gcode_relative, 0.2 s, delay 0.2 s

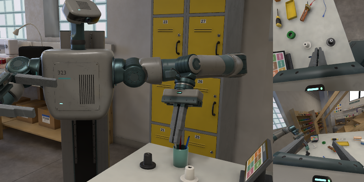R 575 -17 265, 18 98 -7, 91 -19 -36, 128. L 446 359 92, 42 -22 -88, -63 -77 -10, 5. Camera 1311 191 427, -98 5 -20, 5 100 1

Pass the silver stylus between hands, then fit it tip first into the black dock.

T1 G91 G1 X-0.2 Y-0.4 Z0.1
T2 G91 G1 X1.2 Y-1.2 Z38.5 A-1.1 B0.6 C0.5 S0.1
